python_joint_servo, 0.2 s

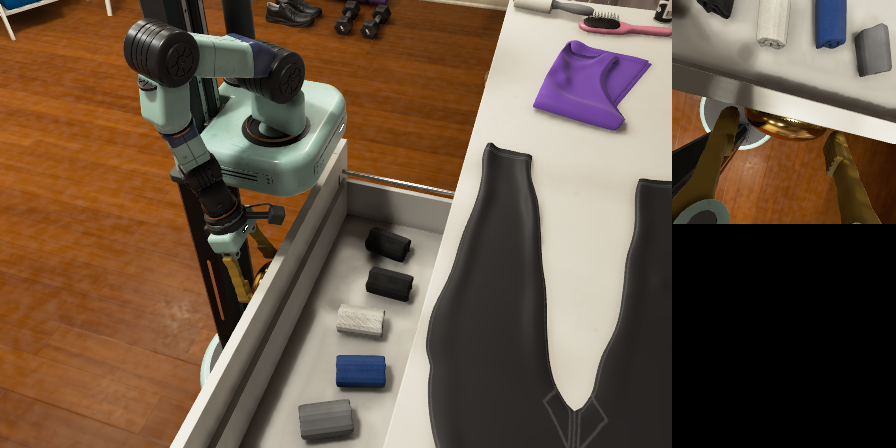R joints 109 51 142 112 19 -43, 76 -164 158, 32 -1 -95, 1 -100 1, 91. Torso joints 714. Camera 427 -748 932, -23 67 -70, 95 32 -1
arm.servo_j([1.899, 0.892, 2.482, 1.954, 0.335, -0.757])
arm.gripper.move(0.091)
torso.move(0.714)

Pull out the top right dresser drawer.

arm.servo_j([1.890, 0.897, 2.476, 1.964, 0.323, -0.746])
arm.gripper.move(0.100)
